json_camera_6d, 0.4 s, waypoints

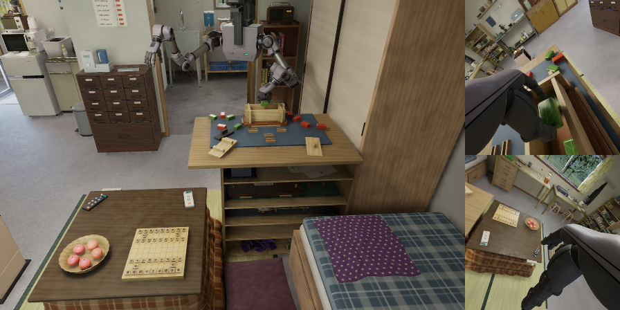R -518 -627 2027, 1 85 52, -34 50 -80, 96, tips 15 -12 123, 26 105 124, 5 106 125, -16 106 122, -40 102 103. L 220 -373 2053, 1 85 52, 98 -10 15, 34, tips 15 -11 125, 23 -75 126, 5 -44 67, -12 -41 59, -28 -40 53. Base. Camera 914, -1 -85 -52
{"right": {"position": [-0.518, -0.627, 2.027], "rotation": [0.941, 0.170, -0.293, -0.339, 0.496, -0.800], "gripper": 0.096, "thumb": [0.015, -0.012, 0.123], "index": [0.026, 0.105, 0.124], "middle": [0.005, 0.106, 0.125], "ring": [-0.016, 0.106, 0.122], "little": [-0.040, 0.102, 0.103]}, "left": {"position": [0.220, -0.373, 2.053], "rotation": [-0.181, -0.514, 0.838, 0.983, -0.102, 0.149], "gripper": 0.034, "thumb": [0.015, -0.011, 0.125], "index": [0.023, -0.075, 0.126], "middle": [0.005, -0.044, 0.067], "ring": [-0.012, -0.041, 0.059], "little": [-0.028, -0.040, 0.053]}, "base": [0.000, 0.000, 0.000]}

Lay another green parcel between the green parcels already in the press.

{"right": {"position": [-0.518, -0.628, 2.027], "rotation": [0.941, 0.170, -0.293, -0.339, 0.496, -0.800], "gripper": 0.096, "thumb": [0.015, -0.012, 0.123], "index": [0.026, 0.105, 0.124], "middle": [0.005, 0.106, 0.125], "ring": [-0.016, 0.106, 0.122], "little": [-0.040, 0.102, 0.103]}, "left": {"position": [0.219, -0.330, 2.080], "rotation": [-0.173, -0.517, 0.839, 0.985, -0.098, 0.142], "gripper": 0.019, "thumb": [0.015, -0.017, 0.125], "index": [0.023, -0.070, 0.125], "middle": [0.005, -0.044, 0.066], "ring": [-0.011, -0.041, 0.059], "little": [-0.027, -0.040, 0.053]}, "base": [0.000, 0.000, 0.000]}
